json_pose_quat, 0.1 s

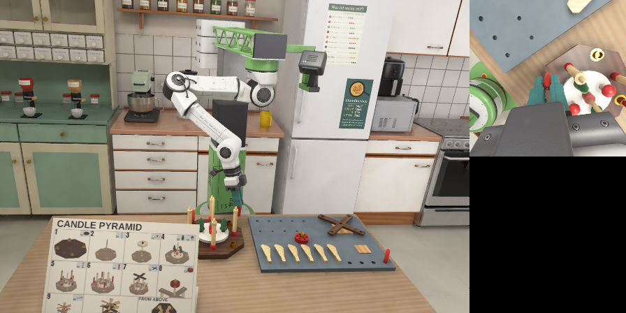R 611 -162 143, 15 21 -97, 82 -57 0, 12. Base. Camera 1811 -602 834, -88 30 -36, 30 95 6
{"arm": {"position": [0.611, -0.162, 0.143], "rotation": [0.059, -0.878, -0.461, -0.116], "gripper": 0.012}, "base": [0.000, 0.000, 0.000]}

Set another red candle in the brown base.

{"arm": {"position": [0.582, -0.184, 0.129], "rotation": [0.061, -0.871, -0.474, -0.116], "gripper": 0.000}}
